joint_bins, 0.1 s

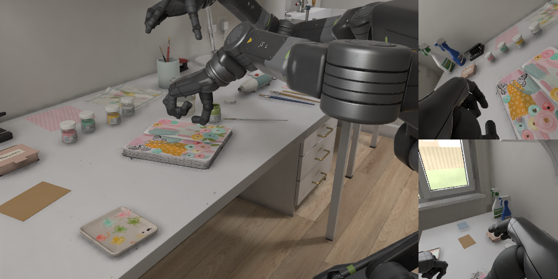R joints 64 64 -22 104 -88 58 -141, 566 -266 1021, 19 72 -67, 96 -1 27, 96, tips 15 -12 123, 21 106 124, 4 106 125, -13 107 122, -28 104 102. L joints 107 16 -94 98 53 -61 66, 568 -77 855, 14 -9 -99, -88 46 -16, 12, tips 17 -28 106, 17 -66 108, 6 -43 74, -10 -40 66, -21 -39 60. Torso joints 155. Camera 666 756 1193, -16 -90 -41, -98 17 1

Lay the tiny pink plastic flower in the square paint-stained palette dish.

128 128 128 128 128 128 128 255 128 128 128 128 128 128 128 128 128 128 128 128 128 128 128 125 119 125 116 134 127 121 31 128 128 128 128 128 128 128 128 128 128 128 128 128 128 128 128
